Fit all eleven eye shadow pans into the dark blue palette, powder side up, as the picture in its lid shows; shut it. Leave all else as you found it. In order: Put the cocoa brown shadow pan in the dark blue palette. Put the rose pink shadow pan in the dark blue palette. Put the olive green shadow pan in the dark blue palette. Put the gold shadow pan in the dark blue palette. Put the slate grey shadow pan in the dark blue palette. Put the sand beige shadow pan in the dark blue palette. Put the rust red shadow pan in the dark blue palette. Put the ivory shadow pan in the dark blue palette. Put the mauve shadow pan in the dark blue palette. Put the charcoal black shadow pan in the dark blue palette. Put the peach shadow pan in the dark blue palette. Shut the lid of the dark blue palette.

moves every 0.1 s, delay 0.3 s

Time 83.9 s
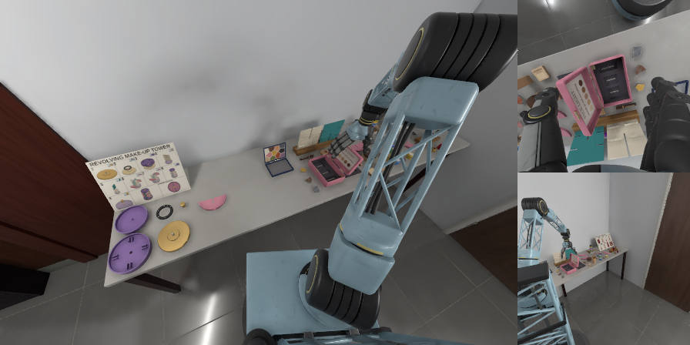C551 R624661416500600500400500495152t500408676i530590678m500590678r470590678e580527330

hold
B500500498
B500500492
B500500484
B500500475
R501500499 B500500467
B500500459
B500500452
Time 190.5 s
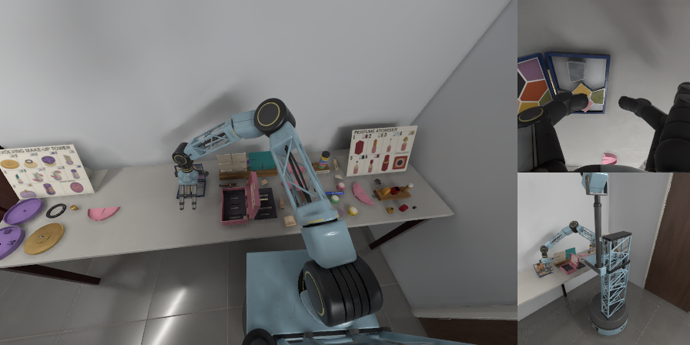C551 R405711387484599494512495401048t500463658i530623659m500534660r470625657e516587375

R489499489500461503500
R489499489500461503500
R489499489500461503500
R489500489500460503500
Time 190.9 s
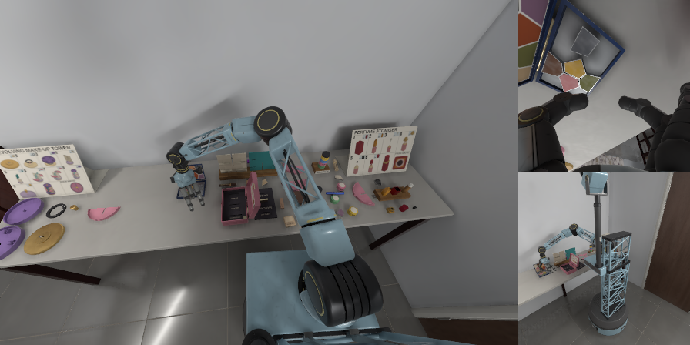C551 R401710382487598487563498422048t500463658i530625657m500534660r470624657e515596377

R489501489499460503500
R489502489499461503500
R489504488498461504500
R489506489498461504500
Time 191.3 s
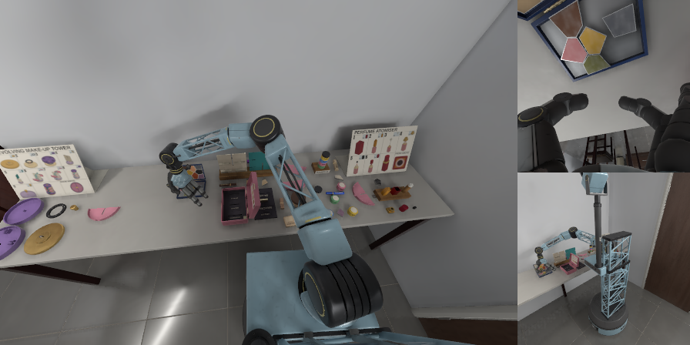C551 R396710377493598481597502474048t500463658i530625657m500534660r470624657e511605378

R490509490498464503500
R490511491498468503500
R493510493498476502500
R496508496498484502500
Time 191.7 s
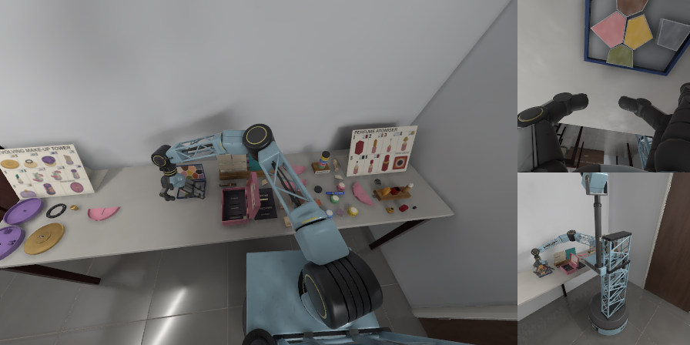C551 R392711373500597476596507528048t500463658i530625657m500534660r470624657e504613376

R498505497499492501500
hold
hold
hold
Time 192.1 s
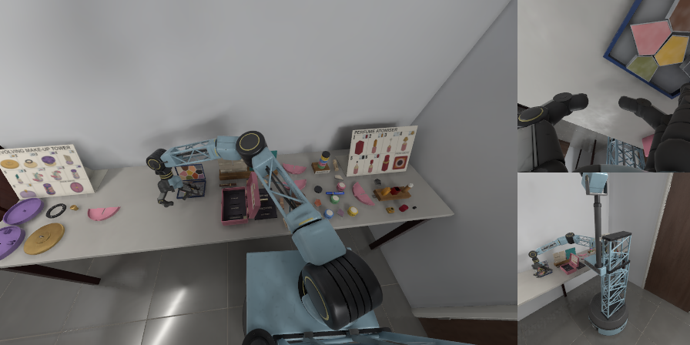C551 R390715370505596474582510556048t500463658i530625657m500534660r470624657e497620374

R500500501500500500500
hold
hold
hold
Rt500500501m500500501
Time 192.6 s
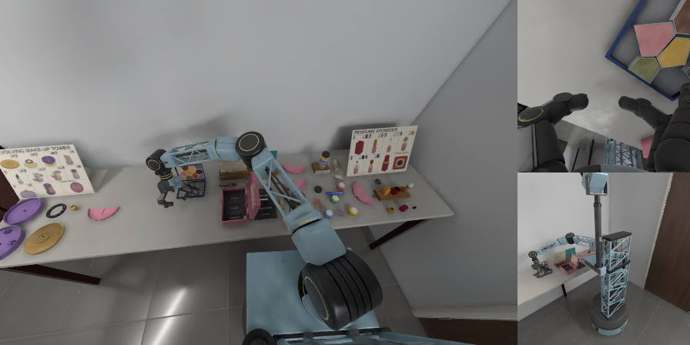C551 R389716370506596474582510557048t500463658i530625657m500534660r470624657e496620374

hold
R499500500
R499502500
R499504500
R500505500
R500504500
R500504500
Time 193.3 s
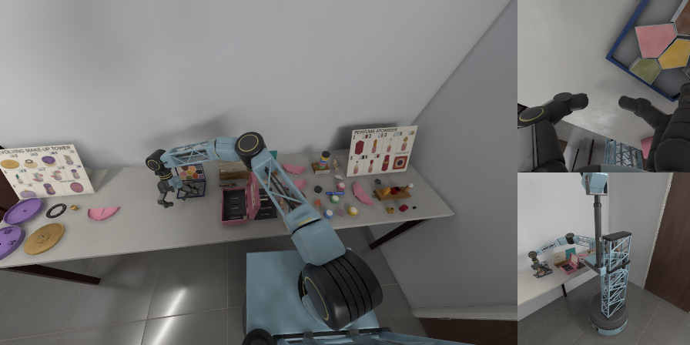C551 R389716370506596474582510557048t500463658i530625657m500534661r470624657e496621373

R500504500
R501503500
hold
hold
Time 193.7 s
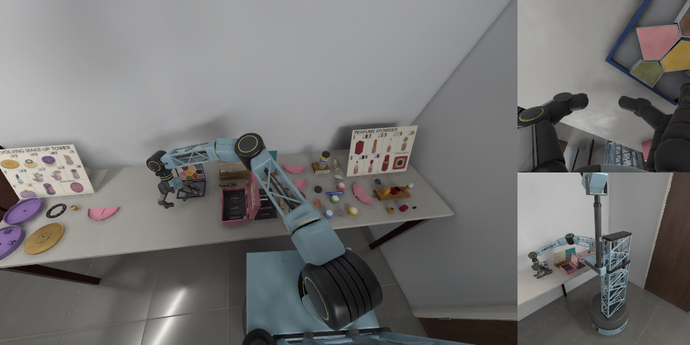C551 R389718370506596474582510557048t500463658i530625657m500534661r470624657e496622373

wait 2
R500500502
R501500507
R502500511
R502499513
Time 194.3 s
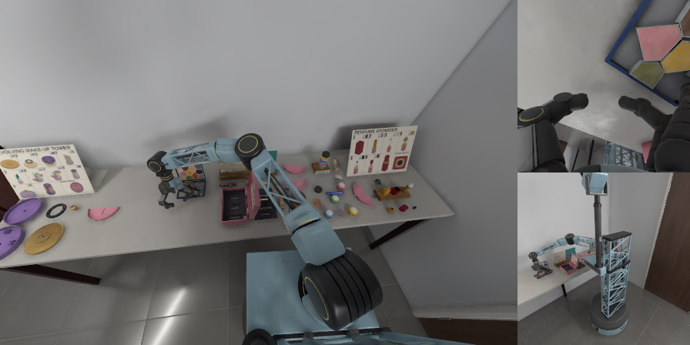C551 R389719370506596474582510557048t500463658i530625657m500534661r470624657e496622373

R502499514
R502500513
R502500513
R502500510
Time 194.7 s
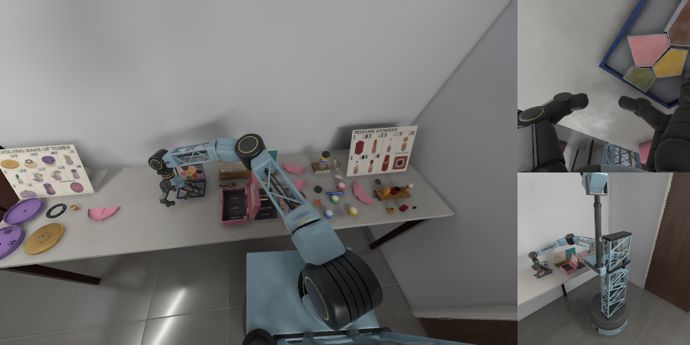C551 R390719374506596474582510557048t500463658i530625657m500534661r470624657e496623373

R501500506
hold
hold
R500500499
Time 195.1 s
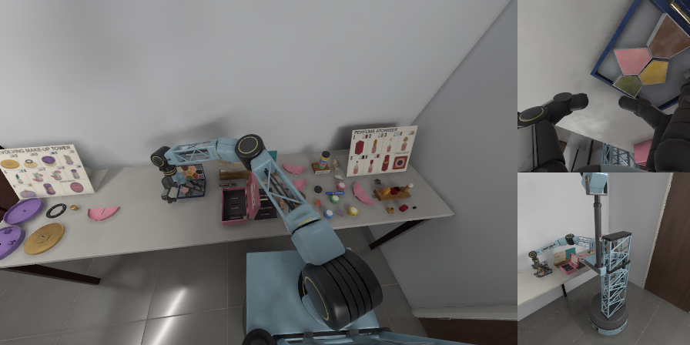C551 R390719379506596474582510557048t500463658i530625657m500534661r470624657e496624373

R500499497
R500496496
R500492496
R500491497
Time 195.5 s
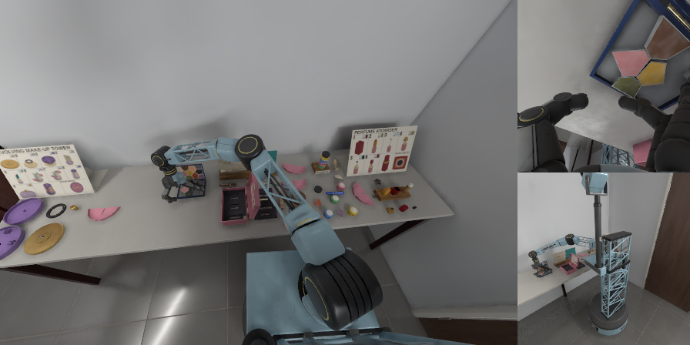C551 R390719379506596474582510557048t500463658i530624657m500534661r470624657e496624373

R500493498
hold
R500499499
hold
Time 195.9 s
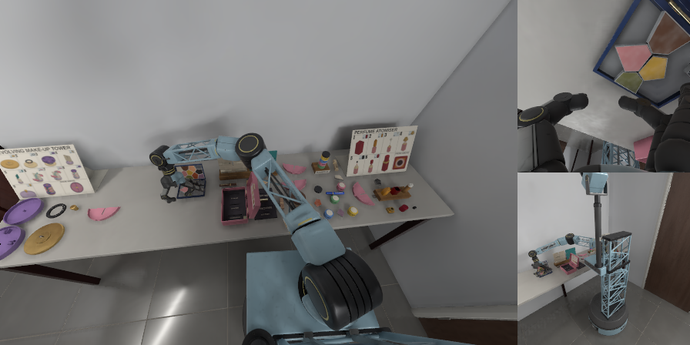C551 R390716378506596474582510557048t500463658i530624657m500534661r470624657e496622373

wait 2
R502497500500501500500
R504493501501504500500
R511488503501511500500
R519485504502518500500
